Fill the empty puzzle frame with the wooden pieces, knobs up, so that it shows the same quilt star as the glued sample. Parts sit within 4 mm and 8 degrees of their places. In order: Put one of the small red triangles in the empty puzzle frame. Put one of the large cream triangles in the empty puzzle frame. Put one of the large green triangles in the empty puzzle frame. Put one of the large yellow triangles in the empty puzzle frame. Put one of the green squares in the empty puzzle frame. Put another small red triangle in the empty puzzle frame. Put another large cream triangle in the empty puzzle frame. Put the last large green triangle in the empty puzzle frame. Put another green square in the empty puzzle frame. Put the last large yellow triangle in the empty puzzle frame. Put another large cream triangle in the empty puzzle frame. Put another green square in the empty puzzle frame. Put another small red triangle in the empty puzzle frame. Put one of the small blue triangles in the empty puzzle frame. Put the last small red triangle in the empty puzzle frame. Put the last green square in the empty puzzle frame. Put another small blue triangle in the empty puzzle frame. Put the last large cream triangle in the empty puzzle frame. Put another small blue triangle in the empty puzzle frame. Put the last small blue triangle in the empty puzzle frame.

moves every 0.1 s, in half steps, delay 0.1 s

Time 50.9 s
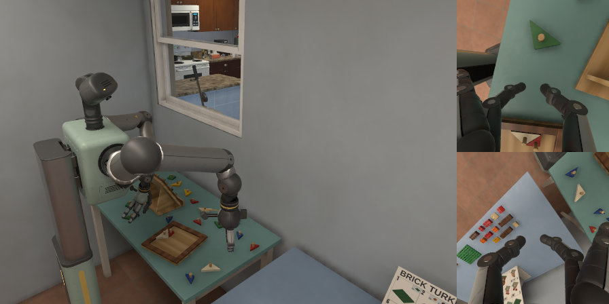C524 R500687476500600500489500599024t500479645i523603629m500520647r477603629e443587436 L384753619480598505558507581024t500522645i523399631m500480647r477403634e382643674

L431524551500520500500e396526531
L454526533500514502500e427526517
L477522518e460520505
L492512507
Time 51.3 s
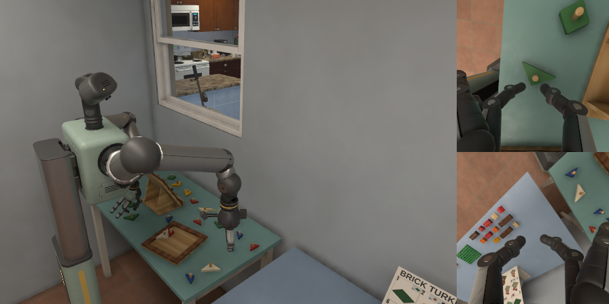C524 R500687476500600500489500599024t500479645i523603629m500520647r477603629e443587436 L369758630481598507570509571024t500522645i523397629m500480647r477403634e360647682

hold
hold
hold
hold
